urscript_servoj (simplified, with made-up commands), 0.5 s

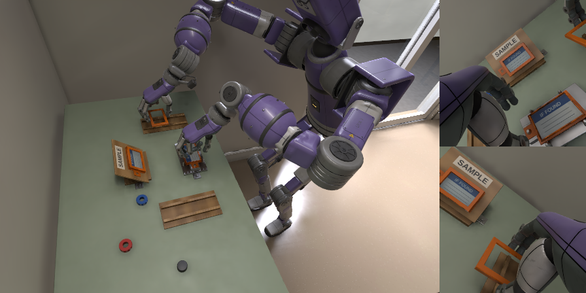R joints 144 41 -119 102 -116 57 -103, 615 -164 69, 0 1 -100, 100 -9 0, 52, tips 15 12 124, 23 80 125, 6 80 125, -10 41 59. L joints 122 34 -86 109 54 -81 69, 563 49 86, 0 4 -100, -99 14 0, 49, tips 15 -15 124, 23 -79 125, 7 -79 125, -10 -40 66. Torso joints 309. Camera 794 545 690, -37 -58 -72, -89 44 10
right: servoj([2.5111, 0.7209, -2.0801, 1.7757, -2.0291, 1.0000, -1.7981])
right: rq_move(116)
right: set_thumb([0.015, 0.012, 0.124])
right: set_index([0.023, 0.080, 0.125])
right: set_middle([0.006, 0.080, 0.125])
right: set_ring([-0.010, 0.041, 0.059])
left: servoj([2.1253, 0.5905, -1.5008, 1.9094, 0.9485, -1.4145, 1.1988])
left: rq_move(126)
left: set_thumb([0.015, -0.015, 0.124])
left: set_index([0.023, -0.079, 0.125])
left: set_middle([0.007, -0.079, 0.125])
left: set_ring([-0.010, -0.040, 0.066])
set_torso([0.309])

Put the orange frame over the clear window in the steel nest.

right: servoj([2.4888, 0.4658, -2.0017, 1.8539, -2.0540, 1.1844, -1.4956])
right: rq_move(154)
right: set_thumb([0.015, 0.019, 0.124])
right: set_index([0.023, 0.077, 0.125])
right: set_middle([0.006, 0.076, 0.124])
right: set_ring([-0.010, 0.041, 0.058])
left: servoj([2.1606, 0.8850, -1.4565, 1.9308, 1.0826, -1.3006, 0.9614])
left: rq_move(125)
left: set_thumb([0.015, -0.016, 0.124])
left: set_middle([0.006, -0.079, 0.125])
